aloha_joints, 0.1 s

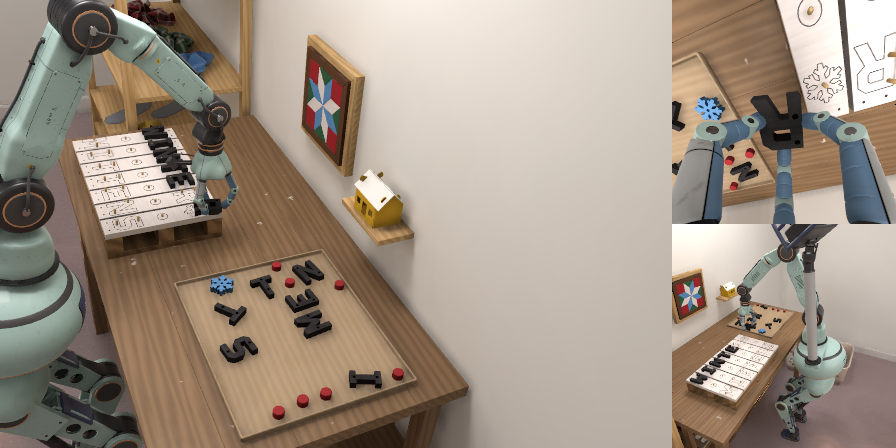R joints -8 12 118 -3 41 -30, 389 56 137, 0 -1 -100, 77 64 0, 42, tips 0 -30 147, 25 15 147, -24 14 146. Torso joints 246. Base. Camera -41 -1250 1077, 42 70 -58, 88 -46 9
[-0.143, 0.210, 2.060, -0.046, 0.711, -0.523, 0.30, 0.000, -0.030, 0.147, 0.025, 0.015, 0.147, -0.024, 0.014, 0.146, 0.246, 0.000, 0.000, 0.000]

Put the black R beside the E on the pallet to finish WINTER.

[-0.283, 0.230, 2.030, -0.060, 0.730, -0.468, 0.19, 0.000, -0.020, 0.143, 0.013, 0.005, 0.143, -0.015, 0.008, 0.143, 0.246, 0.000, 0.000, 0.000]
